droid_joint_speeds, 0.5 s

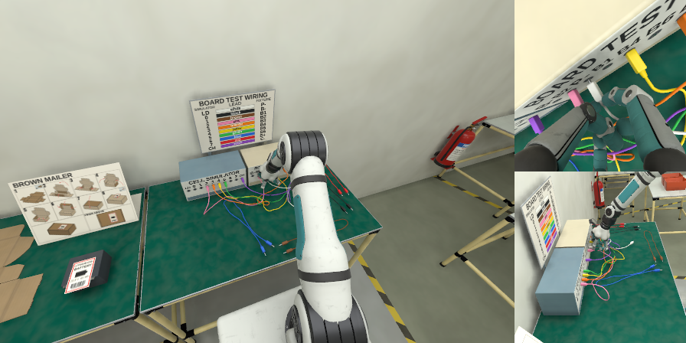R joints 14 53 85 28 15 141, 771 -146 935, 50 0 -87, -87 0 -50, 39, tips 0 28 100, 10 4 141, 16 22 109, -16 22 108, -10 3 141. Torso joints 780. Base. Camera 20 159 1732, 69 -24 -68, -32 -95 0

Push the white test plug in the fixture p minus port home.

[-0.01, 0.03, -0.08, -0.10, 0.04, 0.11, 0.75, 0.000, 0.000, 0.000, 0.002, -0.002, 0.000, 0.000, 0.000, 0.000, 0.000, 0.000, 0.000, -0.001, -0.003, 0.001, 0.000, 0.000, 0.000, 0.000]
